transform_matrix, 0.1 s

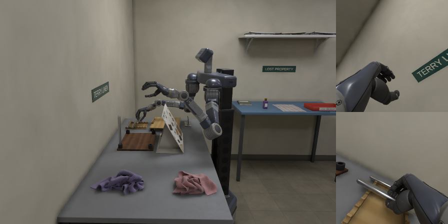R 527 -400 871, 39 16 -91, 91 -25 34, 13, tips 15 29 124, 21 57 126, 4 57 125, -12 56 122, -28 56 109. L 579 318 1246, 92 -8 -38, -37 3 -93, 34, tips 15 -22 124, 21 -71 126, 4 -71 125, -12 -72 122, -27 -74 109. Base. Camera 821 1857 1508, -24 -94 -24, -97 24 0
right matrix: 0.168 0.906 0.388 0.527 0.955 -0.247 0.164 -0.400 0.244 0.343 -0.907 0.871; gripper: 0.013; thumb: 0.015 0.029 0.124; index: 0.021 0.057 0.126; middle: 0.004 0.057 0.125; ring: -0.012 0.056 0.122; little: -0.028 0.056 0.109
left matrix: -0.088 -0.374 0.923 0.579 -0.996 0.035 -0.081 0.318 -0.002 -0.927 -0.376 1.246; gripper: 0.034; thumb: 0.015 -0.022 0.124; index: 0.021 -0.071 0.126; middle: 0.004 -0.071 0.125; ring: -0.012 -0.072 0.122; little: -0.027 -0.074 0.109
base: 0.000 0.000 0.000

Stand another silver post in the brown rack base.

right matrix: 0.095 0.901 0.424 0.530 0.972 -0.177 0.158 -0.383 0.217 0.397 -0.892 0.897; gripper: 0.000; thumb: 0.016 0.047 0.119; index: 0.020 0.047 0.122; middle: 0.004 0.053 0.123; ring: -0.013 0.054 0.121; little: -0.028 0.055 0.109
left matrix: -0.088 -0.375 0.923 0.579 -0.996 0.034 -0.081 0.319 -0.001 -0.927 -0.376 1.246; thumb: 0.015 -0.022 0.125; middle: 0.004 -0.072 0.125
